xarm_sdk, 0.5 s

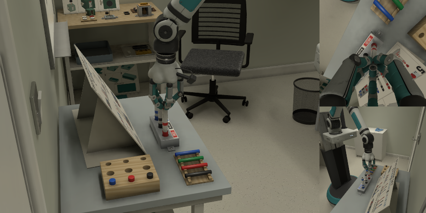R 617 -57 148, 5 -7 -100, 100 5 4, 13, tips 0 -14 146, 14 -5 146, 10 12 147, -8 11 147, -12 -4 147. Base. Camera 490 1110 714, 11 -89 -44, -99 -11 -3
arm.set_servo_cartesian([616.7, -56.6, 147.9, 177.4, 4.3, 92.8])
arm.set_gripper_position(69)
arm.move_thumb(0.0, -13.8, 146.5)
arm.move_index(14.5, -5.2, 146.4)
arm.move_middle(9.6, 12.3, 146.9)
arm.move_ring(-8.0, 11.2, 146.8)
arm.move_little(-12.3, -4.2, 146.6)
base.move(0.0, 0.0, 0.0)

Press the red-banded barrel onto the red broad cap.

arm.set_servo_cartesian([616.9, -56.8, 130.0, 177.5, 4.4, 92.8])
arm.set_gripper_position(0)
arm.move_thumb(0.0, -5.7, 142.2)
arm.move_index(1.7, -2.8, 139.4)
arm.move_middle(0.8, 1.9, 139.3)
arm.move_ring(0.4, 1.7, 139.9)
arm.move_little(-1.3, -0.9, 140.6)
